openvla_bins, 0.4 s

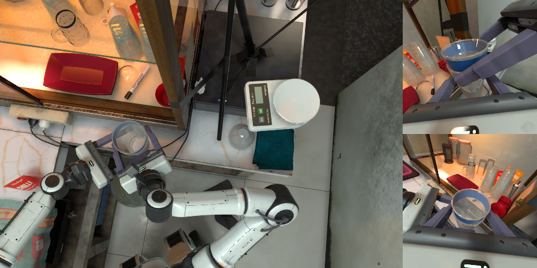R -203 14 903, -40 -60 69, 87 -48 9, 95. L -197 23 951, 76 -46 47, 58 80 -17, 83. Camera 1136, 0 -20 -98

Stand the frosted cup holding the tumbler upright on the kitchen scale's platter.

128 128 128 128 128 128 178 128 128 128 128 128 128 160
